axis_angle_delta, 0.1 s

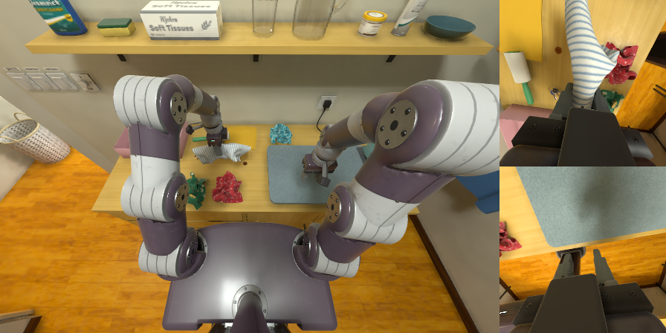R 319 -231 1083, 0 -1 -100, 0 -100 1, 40. L 470 134 1068, 0 -1 -100, -100 1 0, 38. Base. Head 0 57. Camera 13 -1 1640, 54 0 -84, 0 -100 0

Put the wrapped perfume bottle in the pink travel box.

right position: -0.1 0.0 0.0
left position: -0.1 0.0 0.1; gripper: 2.8
base: 0.2 6.4 0.0
